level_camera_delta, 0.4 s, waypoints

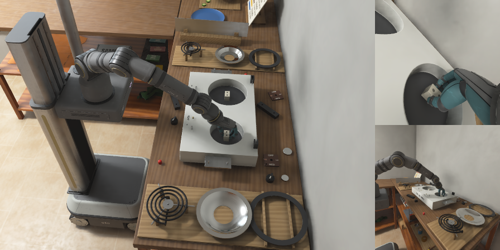R 157 1081 920, 1 100 2, 100 -1 -7, 15, tips 14 25 104, 18 52 105, 2 52 105. Base. Camera 1140, 0 74 67, 100 0 0

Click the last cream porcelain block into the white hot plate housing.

R499517500500500501485t506540476i498470484m502485493 B500500500
